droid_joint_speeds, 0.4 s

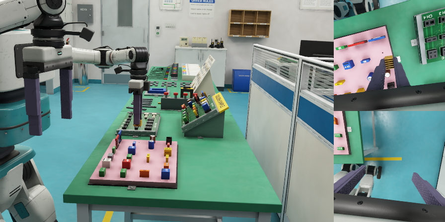R joints 111 67 -83 117 -70 109 -126, 360 -301 1061, 0 0 -100, 0 -100 0, 128. L joints 68 69 -64 118 86 -98 51, 387 318 904, 0 -1 -100, -6 100 -1, 21. Torso joints 336. Base. Camera 753 -1013 1280, -18 96 -24, 98 19 3

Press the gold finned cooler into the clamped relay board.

[0.00, 0.00, 0.00, 0.00, 0.00, 0.00, 0.00, 0.00, -0.09, 0.54, 0.11, -0.34, 0.10, 0.10, -1.78, 1.00, 0.000, 0.000, 0.000, 0.000]
